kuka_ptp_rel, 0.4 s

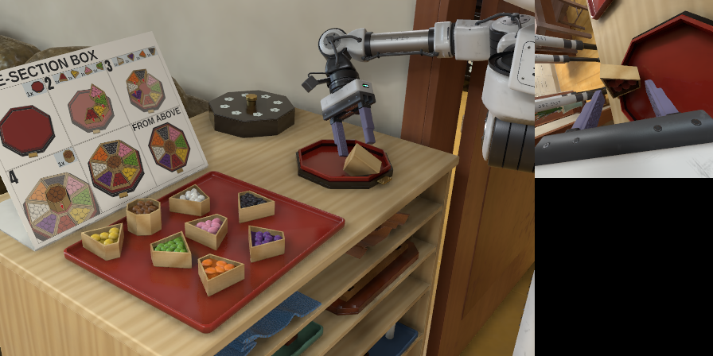R joints 69 97 -100 92 -45 105 -60, 615 -131 67, -58 40 -71, 78 3 -62, 66. Torso joints 614. Base. Camera -80 922 630, 59 -66 -46, -74 -67 1

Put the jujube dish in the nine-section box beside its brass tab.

PTP_REL {A1 0.33, A2 -0.23, A3 -0.14, A4 0.66, A5 -0.26, A6 -0.38, A7 0.15}
